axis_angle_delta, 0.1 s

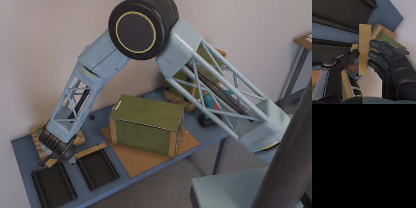R 511 631 130, 54 15 -83, 59 64 50, 22, tips 0 -24 176, 30 21 178, 0 21 178, -30 21 179. Base. Camera -243 426 986, 74 -16 -65, -19 -98 3

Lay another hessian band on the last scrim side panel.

position: -0.2 -5.7 5.4; rotation: -0.70 -0.57 0.43 12.7; gripper: 0.7; thumb: 0.0 0.8 -0.2; index: 0.0 -0.5 -0.1; middle: 0.0 -0.3 -0.1; ring: 0.0 -0.4 -0.1
base: 0.0 0.0 0.0
